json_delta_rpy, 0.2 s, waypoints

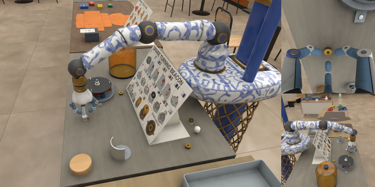R 696 68 25, -1 1 -100, -87 49 1, 37, tips 0 -27 132, 23 13 132, -23 13 132. Base. Camera 635 848 722, -20 -77 -60, -97 23 4

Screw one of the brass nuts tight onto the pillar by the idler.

{"arm": {"position": {"x": 0.0, "y": 0.0, "z": -12.0}, "grip": 0.25, "thumb": {"thumb_x": 0.0, "thumb_y": 1.0, "thumb_z": 0.1}, "index": {"index_x": -0.2, "index_y": -0.2, "index_z": -0.3}, "middle": {"middle_x": 0.6, "middle_y": -0.6, "middle_z": 0.8}}}
